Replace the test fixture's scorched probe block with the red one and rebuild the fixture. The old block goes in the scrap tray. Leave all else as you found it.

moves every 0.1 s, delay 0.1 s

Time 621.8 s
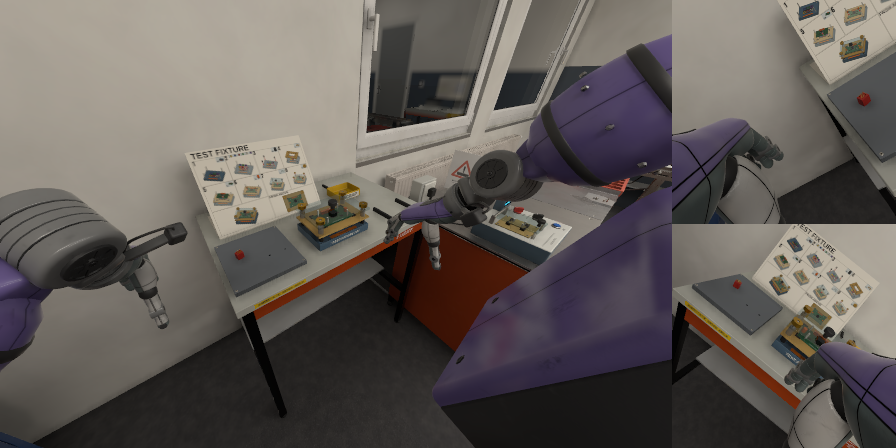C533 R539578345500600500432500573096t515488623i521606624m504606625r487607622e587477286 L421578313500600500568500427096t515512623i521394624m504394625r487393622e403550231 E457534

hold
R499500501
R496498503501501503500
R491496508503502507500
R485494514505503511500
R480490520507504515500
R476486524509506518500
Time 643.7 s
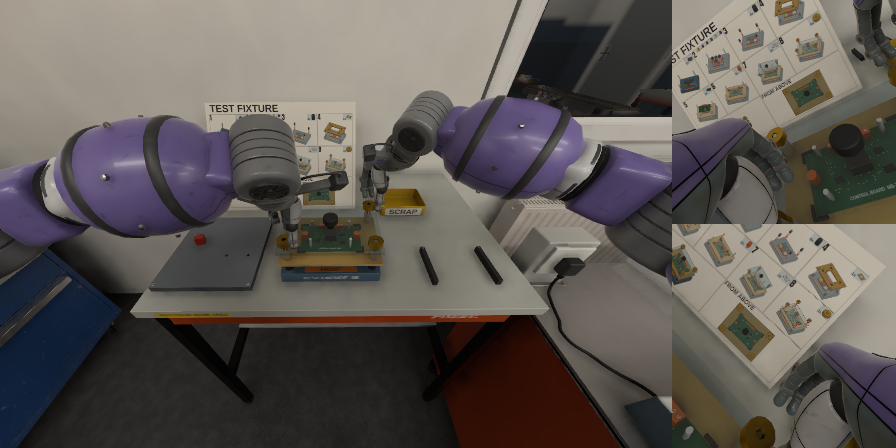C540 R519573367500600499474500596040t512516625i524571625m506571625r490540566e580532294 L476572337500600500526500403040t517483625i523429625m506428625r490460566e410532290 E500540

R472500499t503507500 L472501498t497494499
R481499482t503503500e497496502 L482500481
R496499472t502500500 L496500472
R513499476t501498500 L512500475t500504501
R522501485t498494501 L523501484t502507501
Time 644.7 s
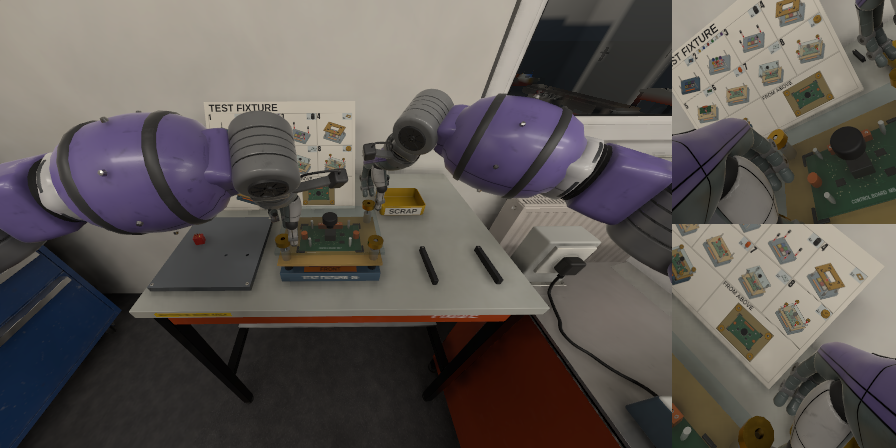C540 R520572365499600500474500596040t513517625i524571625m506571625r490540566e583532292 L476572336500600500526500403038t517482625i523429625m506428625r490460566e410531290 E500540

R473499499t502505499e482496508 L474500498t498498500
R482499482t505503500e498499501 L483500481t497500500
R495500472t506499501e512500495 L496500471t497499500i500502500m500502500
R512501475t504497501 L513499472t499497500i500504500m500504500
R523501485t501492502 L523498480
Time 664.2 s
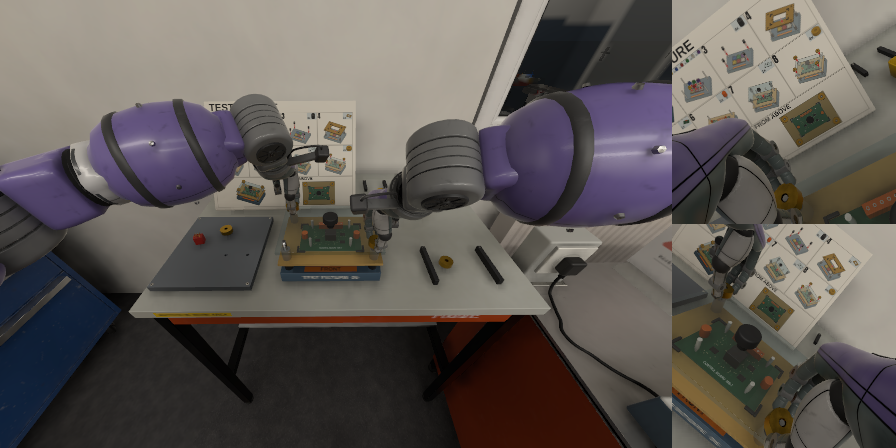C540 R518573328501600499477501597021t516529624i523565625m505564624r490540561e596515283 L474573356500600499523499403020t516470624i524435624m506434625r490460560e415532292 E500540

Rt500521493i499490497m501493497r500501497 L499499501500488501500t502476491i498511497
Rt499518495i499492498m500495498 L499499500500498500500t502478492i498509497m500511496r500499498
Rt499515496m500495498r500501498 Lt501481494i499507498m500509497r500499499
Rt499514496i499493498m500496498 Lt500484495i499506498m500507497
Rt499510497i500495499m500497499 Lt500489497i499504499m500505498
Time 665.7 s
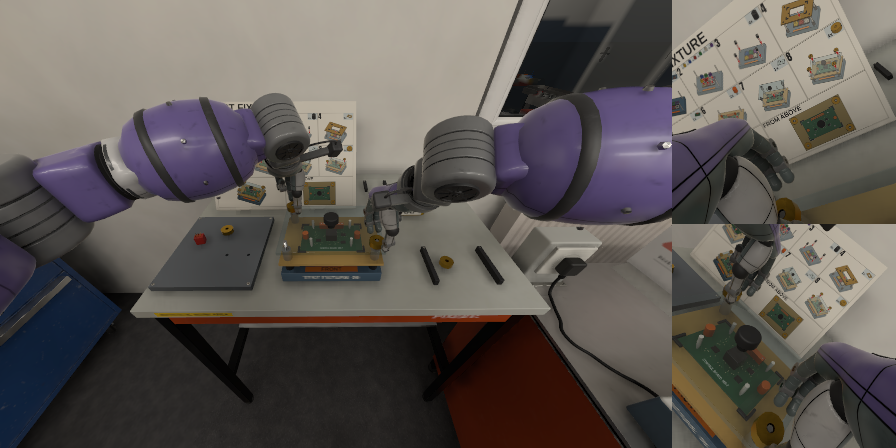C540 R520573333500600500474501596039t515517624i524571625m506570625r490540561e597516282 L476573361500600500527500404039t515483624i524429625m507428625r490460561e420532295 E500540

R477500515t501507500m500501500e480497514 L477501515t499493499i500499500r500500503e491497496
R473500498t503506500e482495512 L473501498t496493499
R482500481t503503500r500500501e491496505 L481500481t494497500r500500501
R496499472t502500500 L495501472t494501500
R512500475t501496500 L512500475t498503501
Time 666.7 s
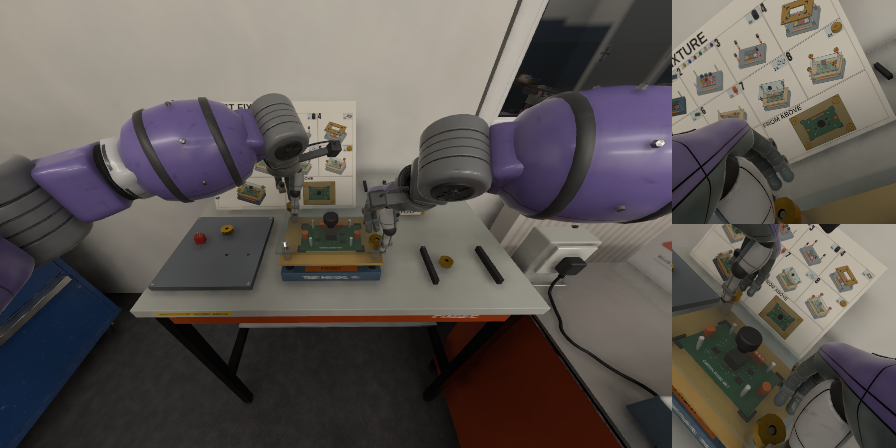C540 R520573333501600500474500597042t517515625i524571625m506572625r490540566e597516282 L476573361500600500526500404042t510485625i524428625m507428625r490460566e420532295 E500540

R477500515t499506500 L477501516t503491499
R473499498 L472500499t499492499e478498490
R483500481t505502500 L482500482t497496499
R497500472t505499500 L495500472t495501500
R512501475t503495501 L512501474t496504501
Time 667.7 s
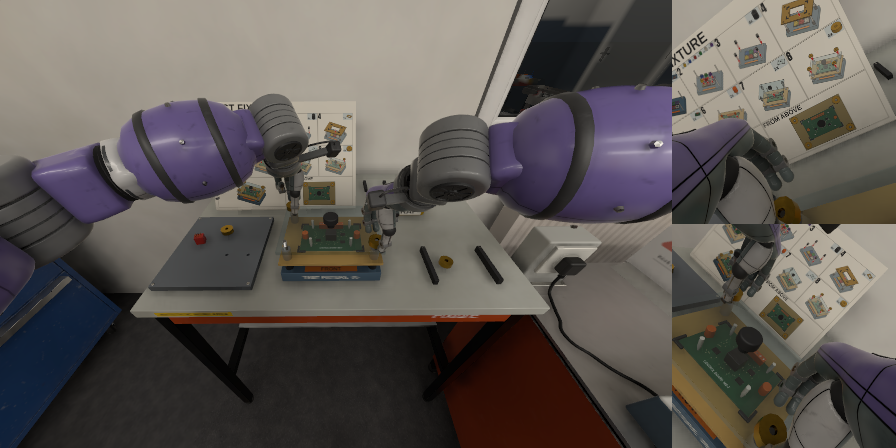C540 R520573334501600500474501596043t516513625i524571625m506572625r490540566e596515283 L476573363500600500526500404043t513486625i524428625m507428625r490460566e421532296 E500540

R479500515t498509500 L478500516t503492499e494497498
R474500499t502509500 L473500499t499492499e479496491
R481500482t505505500 L480500482t495494500e476500489
R495500471t507501500 L494501472t493500500e480502490
R511500473t506495501 L511501474t493506501
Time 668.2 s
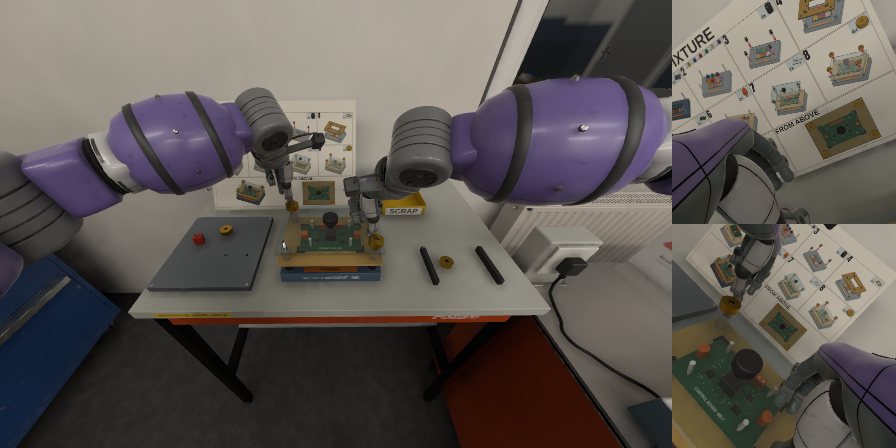C540 R512573337501600500473501596029t510528623i524571625m506572625r490540566e589514287 L468572365500600501527501404028t521471623i524428625m507428625r490460566e416531292 E500540

R523501483t502491501 L524501483499501500500t497510502
R526501501t498490501 L527500500t500510502
R521501518t494492501e511502492 L521500517t505507501
R507501528t493499500e498499502 L506500527t507501501
R492500529t493506500e486498511 L491500528t507495500
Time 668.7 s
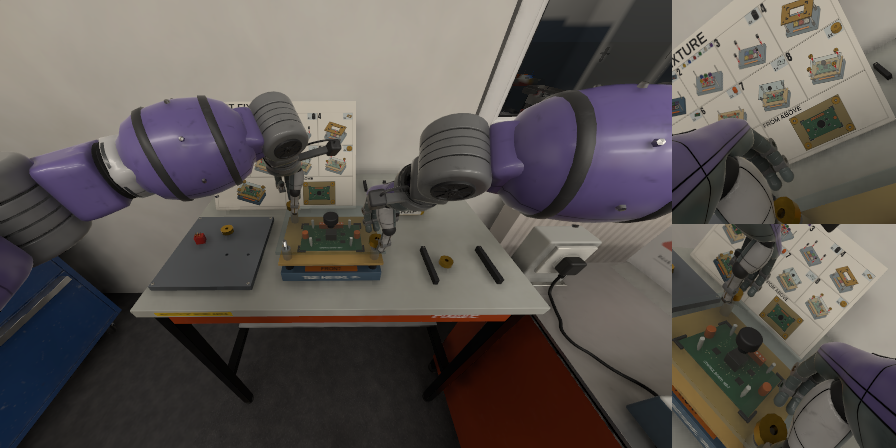C540 R520573333500600500474500596043t520514625i524571625m506572625r490540566e597515282 L476572361500600500526500403042t510486625i524428625m507428625r490460566e420531295 E500540

R479500516t497510499e481497514 L478500517t503491500
R473500499t502510499 L472500500t499489499
R481500482t505507500 L479501482t495493499
R494500471t507502500 L493501471t492499500
R511500471t506496501 L512501471t493505501
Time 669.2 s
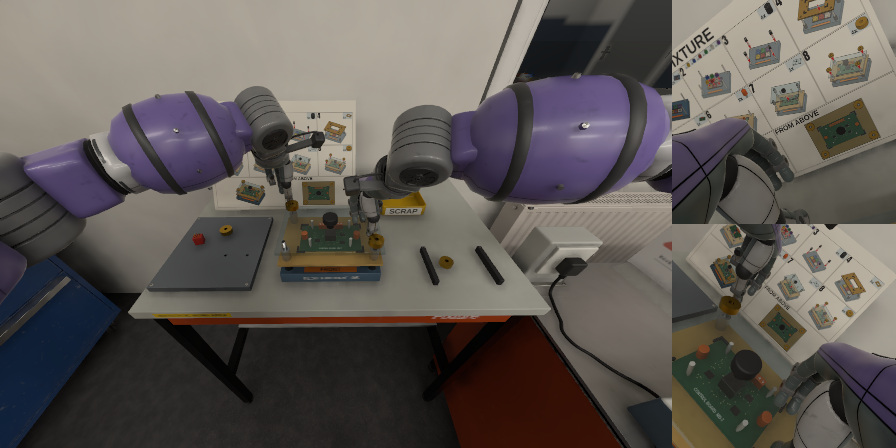C540 R512573337501600500473501596029t510528623i524571625m506572625r490540566e590514287 L468572365500600500527500404028t520471623i524428625m507428625r490460566e416531292 E500540

R523501478t502492502 L524501478t497509501
R520502488t498491502 L520501488t500509501e506497503
Rt495492501 Lt504506501
Rt497497500 Lt503502500
Rt498500500 Lt502500500
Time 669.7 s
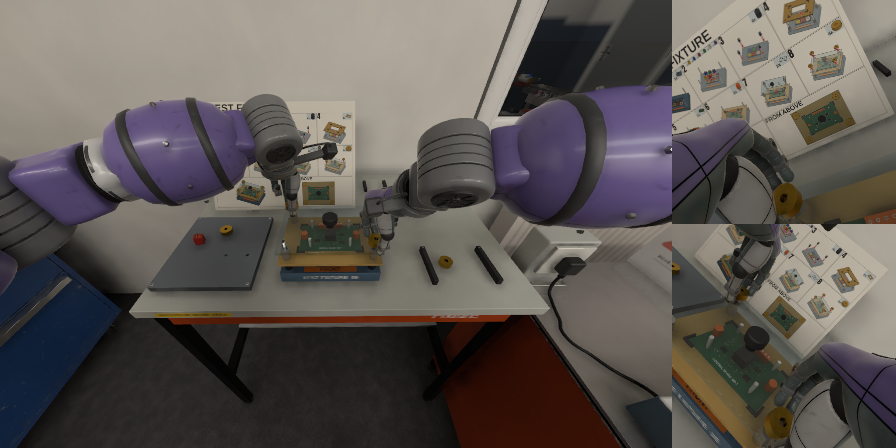C540 R518573328500600500474500596035t517522625i524571625m506572625r490540566e596515282 L474572356500600500526500404036t513479624i524428625m507428625r490460566e415531293 E500540

R502499501 L501500501t501499500
R507499511 L507499512
R510500523e503499498 L511499523
R503501530e494499505 L503499529
R490500528t501504499e485499512 L489500527t500495499
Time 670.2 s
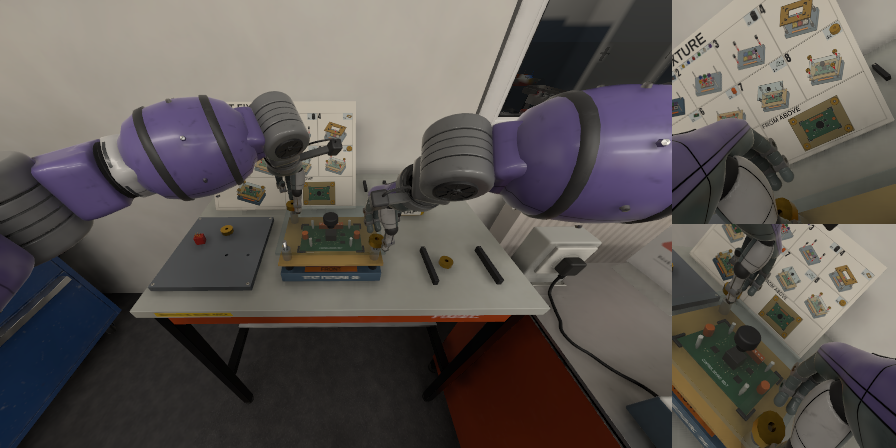C540 R520573333501600499474501596038t514518625i524571625m506572625r490540566e597515282 L476572361500600500526500403039t515482625i524428625m507428625r490460566e420531295 E500540

R478500514t502505499e480499515 L477500515t499493499
R473499498t503504499e483497512 L472500499t497494499
R482499481t503501500e494497504 L481500481t495498500
R496500472t501499500e505497496 L495500472t497501500
R512500475t500496501 L512500475t499504501
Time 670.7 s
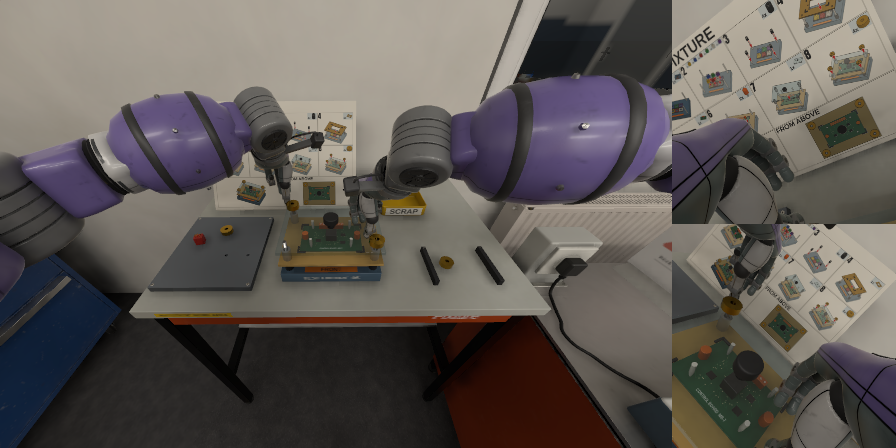C540 R512572335501600500473500596030t516526623i524571625m506572625r490540566e591514286 L468572363500600500526500404030t514473624i524428625m507428625r490460566e414531292 E500540

R523501484 L523501484t501505501
R524500502t496493501 L525500502t503504501
R520500518t493496500 L520500517
R506501528t493500500 L506500527t507498500
R491500529t495506499 L490501528
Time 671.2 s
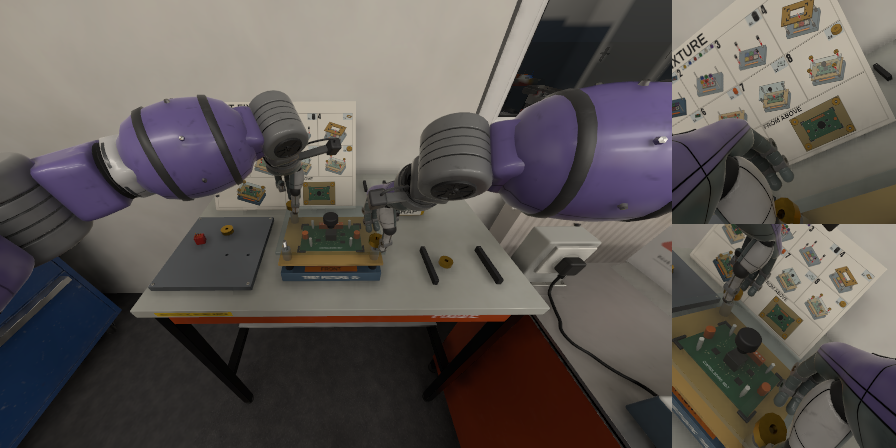C540 R520573334501600500474501597042t515515625i524571625m506572625r490540566e596515283 L476572363500600500526500403040t515483625i524428625m507428625r490460566e421531296 E500540

R478500515t499506499e479497515 L478501515t501495499
R474499498t502506500e481495512 L473500499t499497499e481498492
R482499482t504503500e493496504 L482500481t497499500e476498489
R496500472t506499501e505497496 L496500472t497500500i500501500m500502500
R511501474t505495501 L513499473t499499501i500504500m500504500
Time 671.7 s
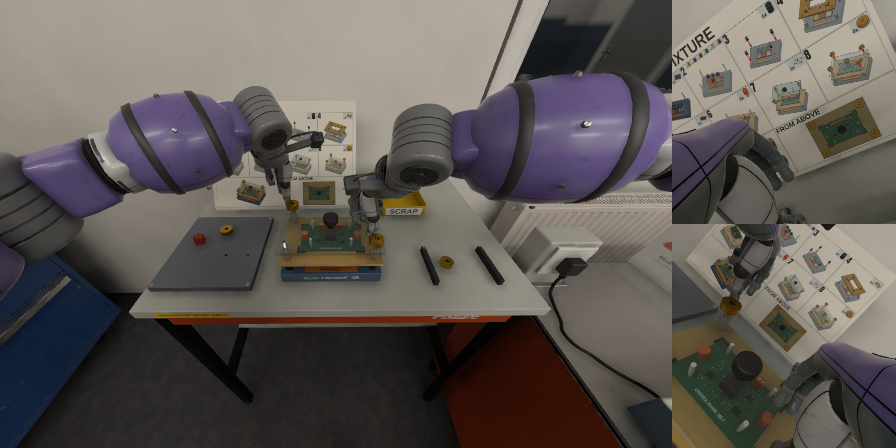C540 R512572337501600500473500596029t511528623i524571625m506572625r490540566e590514287 L468572365500600500527500404030t517474623i524428625m507428625r490460566e416531292 E500540

R523502483t502490502 L523497479t500498501
R526502501t498490502 L519498489i500504500m500504500
R521501518500500500500t493492501 Lt502501500i500504500m500504500
R506500528t493499500
R490500527t497504499 Lt501494499i500501500m500501500
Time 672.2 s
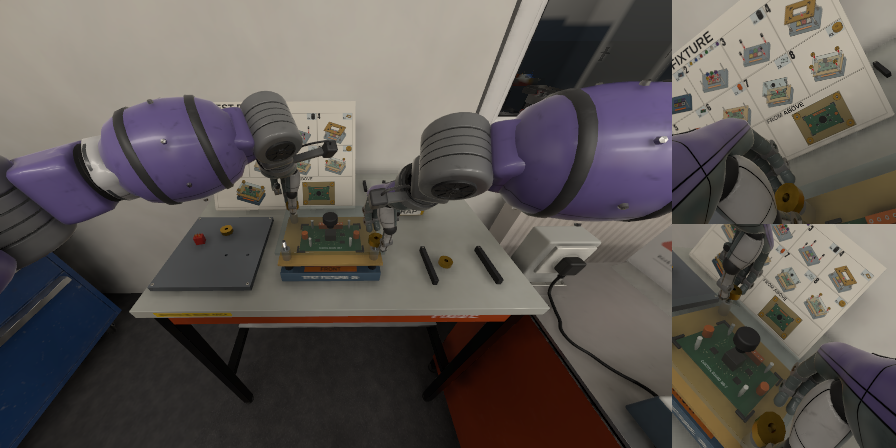C540 R520572333500600500474500596041t516515625i524571625m506572625r490540566e597515282 L474571356500600500526500404025t514473625i524433625m506433625r490460566e415531293 E500540

R479500513t500504499e480495514 L500498500t501487497i499502499m500503498r500500497
R475500497t503504500 L500496500t501489498i499501499m500502499
R482500482 Lt501491498i499503499m500504499r500500497
R496501472t504500501i500498500m500497500 Lt501490498i500505499m499505499r500500497
R513500472t501503500i500496500m500495500 Lt500488497i500506499m499505498
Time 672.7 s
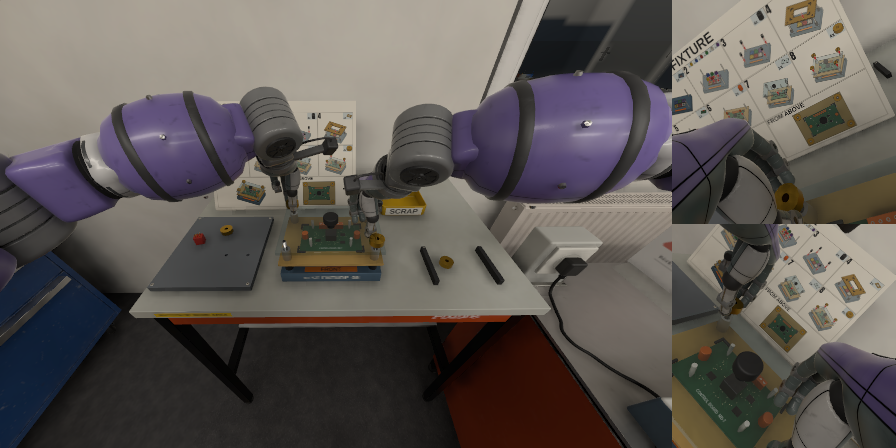C540 R512572337500600500473500596031t514525624i524571625m506572625r490540566e589513287 L474571356500600500526500404023t515472624i523433625m507434625r490460563e416530293 E500540

R523498480m500495500 Lt500487497r500500497
R517498490t496504500i500496500m500495500 Lt500486496i499507498m500506497r500500497
R507499497t497501500i500501500m500499500 Lt501486496m500507498
Rt500505499i500499500m500498499r500500499 Lr500499498
Rt501512497i499496499m500495498r500500497 Lt501485496r500499498
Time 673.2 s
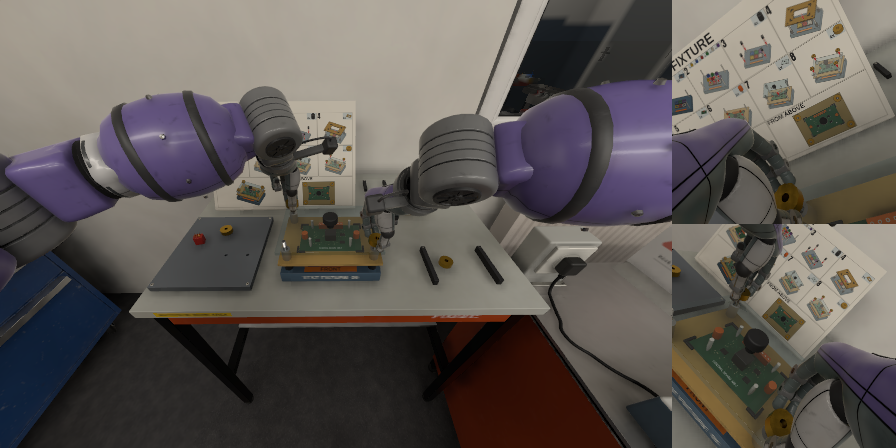C540 R518572328500600500473500596025t516526625i524567625m506566626r490540566e597514282 L474570356500600500526500404022t515471624i524434625m506435624r490460558e416530293 E500540

R501498500t501518494i499492498m499492496 Lt501484496
R501496501t501516495m499491497r500500497 Li499507498r500499499
Rt500517495i499492498m499490496r500500497
R500499501
Rr500500497 Lr499499499
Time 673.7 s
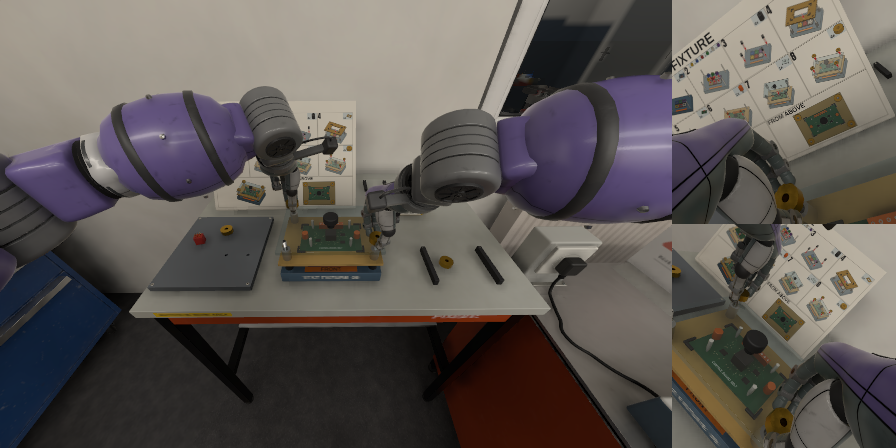C540 R518571328500600500473500596021t517529624i523565625m506566625r490540562e597514282 L474570356500600500526500404021t515471624i524434625m506435625r490458556e416530293 E500540

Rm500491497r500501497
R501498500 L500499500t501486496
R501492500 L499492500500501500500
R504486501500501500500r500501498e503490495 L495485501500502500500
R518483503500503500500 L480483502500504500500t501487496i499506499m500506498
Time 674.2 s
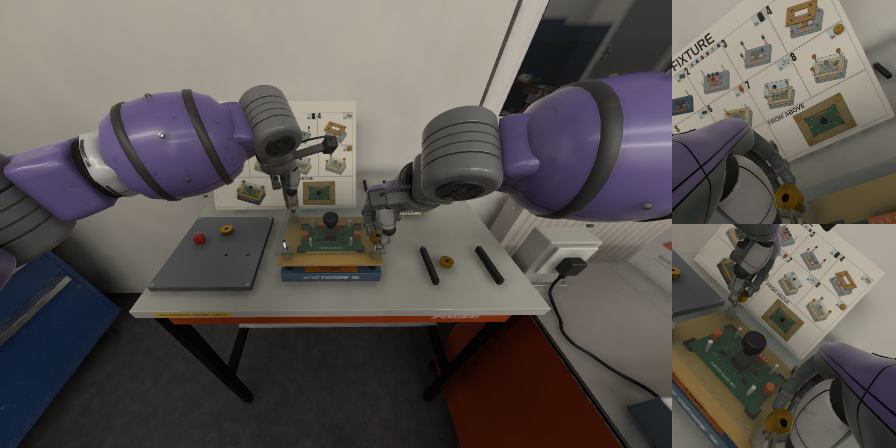C540 R518569328500600500473500596021t517529624i523564625m506565625r490541558e597513281 L474569356500600500526500403021t515471624i524434625m506435625r489457555e416530293 E500540

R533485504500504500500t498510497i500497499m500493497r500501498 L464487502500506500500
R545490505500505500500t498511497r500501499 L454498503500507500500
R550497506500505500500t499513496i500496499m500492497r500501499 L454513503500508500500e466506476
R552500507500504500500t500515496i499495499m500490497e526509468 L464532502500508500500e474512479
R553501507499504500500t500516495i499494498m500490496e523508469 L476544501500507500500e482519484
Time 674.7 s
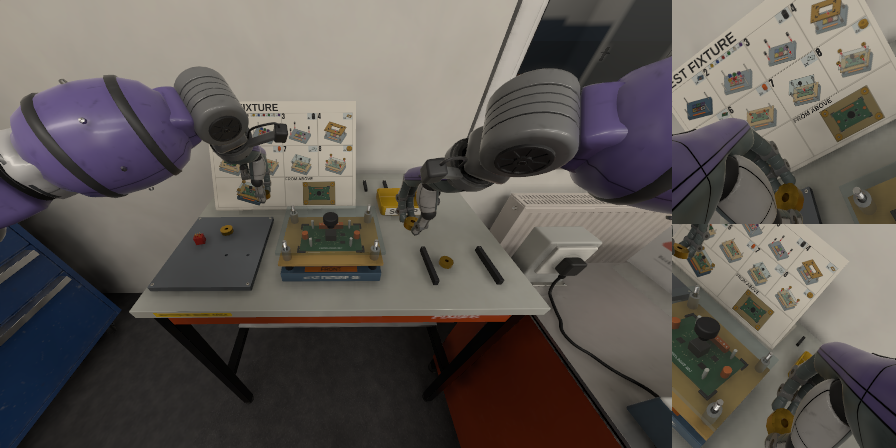C540 R536563330500600500480500598021t516529624i524564624m506566625r490543556e608514270 L456567358500600500515500401022t515471624i523434625m506435625r489457555e402530284 E500540

R552502507500504500500t500517495m500489496e519510471 L487548501500507500500e490522489
R551508507500505499500t500516495e517513473 L493548501500506500500e494520492
R547518506500505499500e513514477 L497537500500505499500e497514495
R541529505500505500500e510516482 L500525500500503499500
R532539504500504500500e507515487 L500512500
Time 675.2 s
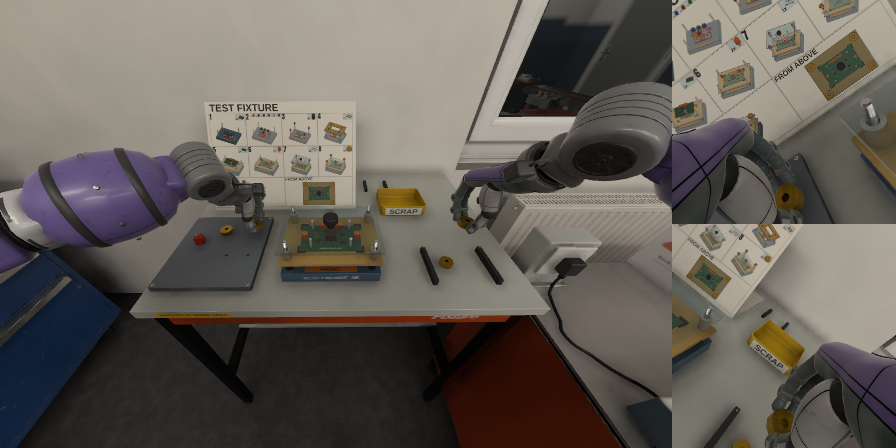C540 R563568334500600500488500599020t516529624i524564624m506566625r490543555e618520255 L448590358500600500503500400022t515471624i523434625m506435625r489457555e397539278 E500540

R523546503500504500500e505513493
R513547502500505500500
R507545501500505500500
R502535500501503499500
R500521500
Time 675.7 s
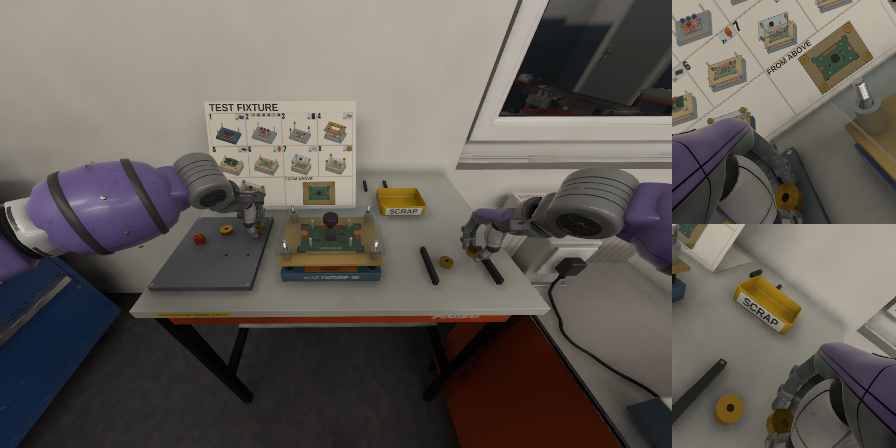C540 R574591335500600499497501600020t516529624i524564624m506566625r490543555e620527252 L448593358500600500502500400022t515471624i523434625m506435625r489457555e397541278 E500540

R500511499500501500500
hold
hold
hold
R500500501500499500500t500509498i499497499m500494498 Lt500494499i500504499m500503499
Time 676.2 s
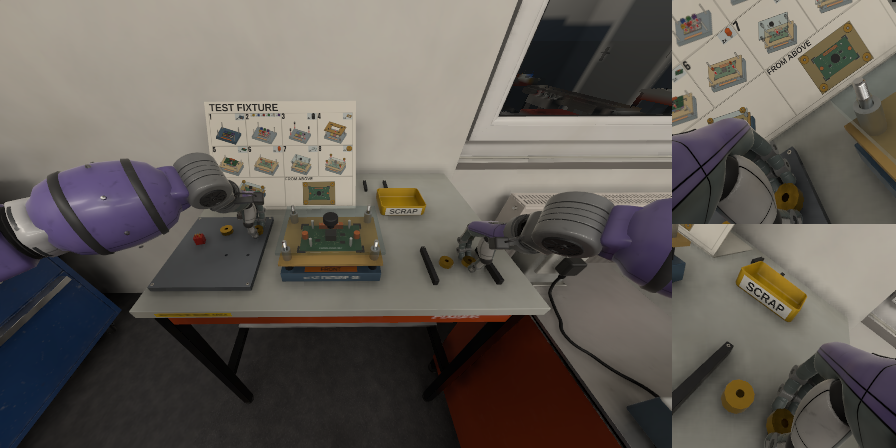C540 R574597335500600500498500600020t516529624i524564624m506566625r490543555e619529253 L448593358500600500502500400022t515471624i523434625m506435625r489457555e397541278 E500540

R500499501500498500500t500501500i500499500m500499500 L500500500500498500500t500499500i500500501m500501500
R500498500500498500500t500499500i500501500m500501500 L500499500t500501500i500499500m500499500
R500496500t500499500i500502500m500502500 L500497500t500501500i500498500m500498500
R499490500t500499500i500503500m500502500 L500490500t500502500i500497500m500498500
R499481500500501500500t500498500i500503500m500503500 L498483500t500502500i500497500m500497500
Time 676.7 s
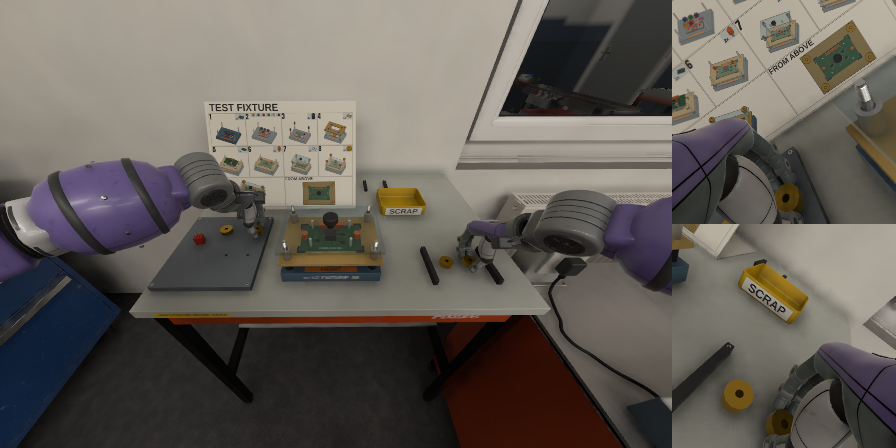C540 R574595336500600500496500600025t516527624i524565624m506568626r490543555e620528253 L448592358500600500504500400026t515473625i524432626m506433625r489457555e397540278 E500540

R495468501500503500500t500496500i500503500m500504500r500500501 L487477497500496500500t500505500i500497500m500496500r500501504
R488458504500504500500m500502500r500499505e496485507 L473475493500493500500t500502500i500500499m500499500r500501505e494495495
R475461508500505500500t499492500i500507501m500506500 L459484490500491500500i500501500r501501505e480491479
R466471511500505500500t499488500i500513501m501511500r500499505 L451495488500490500500i500501500m500501500r501501506e476489473
R468484511500505500500i500512501r500499505 L448499488500489500500
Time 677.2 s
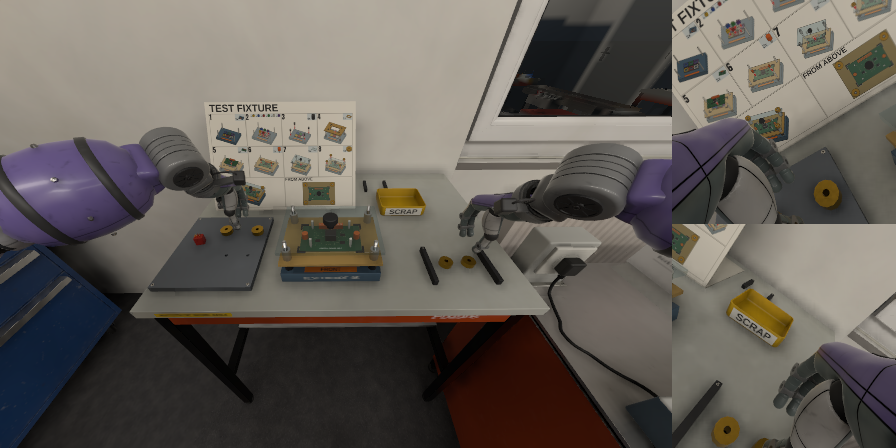C540 R569579337500600500502500600034t516522624i524570625m506572626r490542559e618523256 L438582356500600500513500401031t515476624i524430625m506430625r489458560e391537273 E500540

R477494508500505500500t500493500r500499505 L452500488500489500500r500501504
R488499504r500499504 L464500490500489500500
R496500501500501500500 L476500494500490501500
L489500498499494501500r500500501
hold
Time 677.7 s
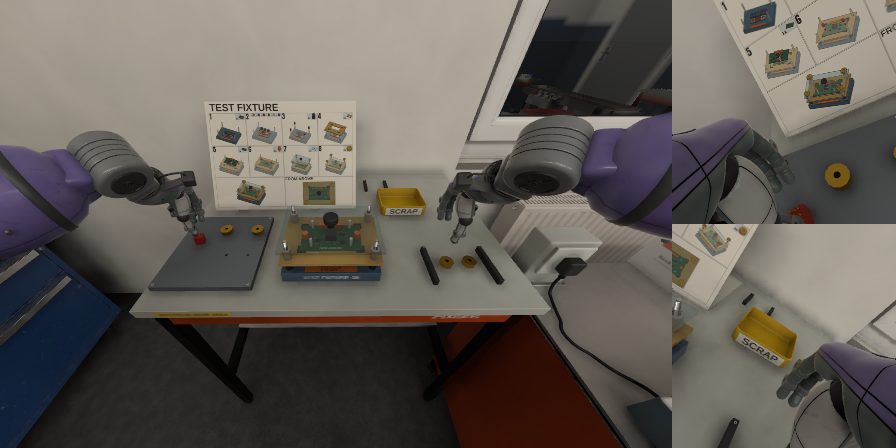C540 R558575341500600500508500600055t515511624i524582626m507582626r490540566e613520265 L416582350500600501533501406031t515476624i524430625m506431625r490460565e383535262 E500540

L500500500
hold
R500500500 L500501500
L500509500500503500500
L500517500500505500500t500497500i500503500m500503500
L500521499500504500500t500495500i500505500m500505500
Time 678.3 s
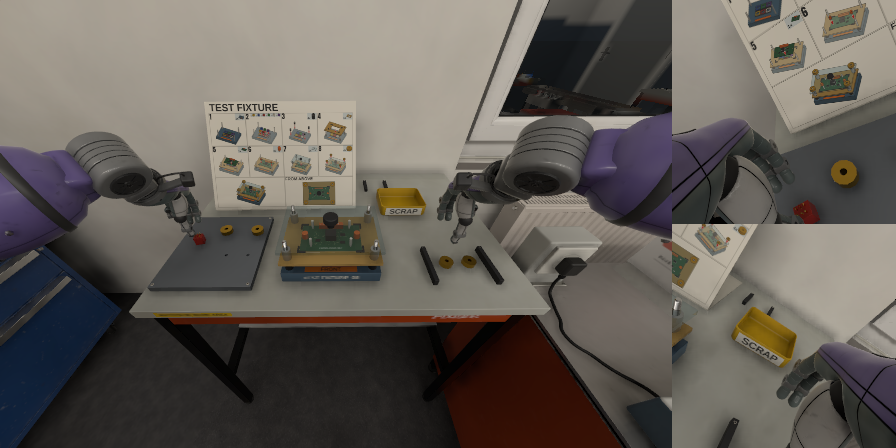C540 R558575341500600500508500600055t515511624i524582626m507582626r490540566e612520265 L415583350500600500532500405031t515476624i524430625m506431625r490460566e383535262 E500540

L501519499t500495500i500505500
L500512500500501500500t500495500i500505500m500505500
L500505500t500495500i500505500m500505500
Lt500496500i500505500m500505500
Lt500495500i500506500m500505500
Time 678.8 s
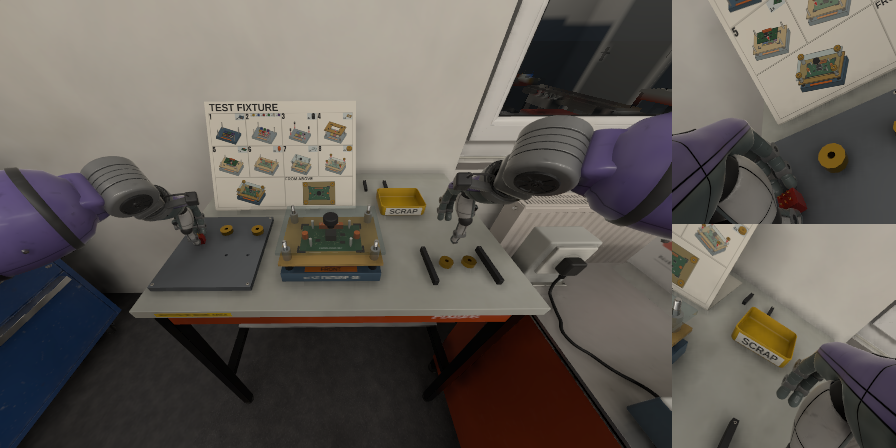C540 R558575341500600500508500600055t515511624i524582626m507582626r490540566e613520265 L415591350500600500528500404017t515469625i524437626m506438625r490460566e383538261 E500540

Lt500500499i500504500m500501500
Lt501492498i499503499m500503499r500500499
L500499500t502485495i499505497m500506497r500500497
L501497500t502479493i498507497m500508496
L504493497501502500500t502481494i498509497r500500497
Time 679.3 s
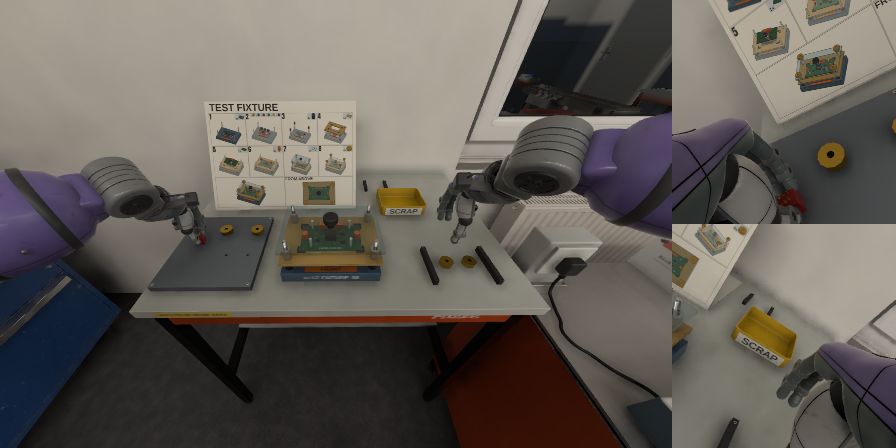C540 R558575341500600500508500600055t515511624i524582626m507582626r490540566e613520265 L415591350500600500528500404012t515467624i524440626m506440626r490460565e383538261 E500540

L508490492501504500500m500509496r500500497
L517490482500504500500i499510497e495494492
L527493472499504500500m499509496r500500497e495494492
L534496466499505500500e496497493
L536499464500505499500r500499497e497499494
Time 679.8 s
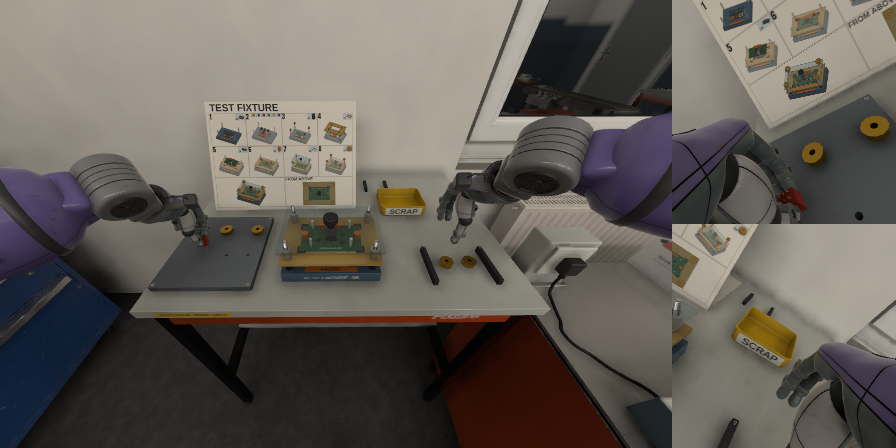C540 R558575341500600500508500600055t515511624i524582626m507582626r490540566e613520265 L423587342500600500523501403011t515466624i524440626m507440625r490460561e381536258 E500540

L535502464500505499500
L531505468499505500500
L520509479r500499498
L509513491499502500500
L503510497
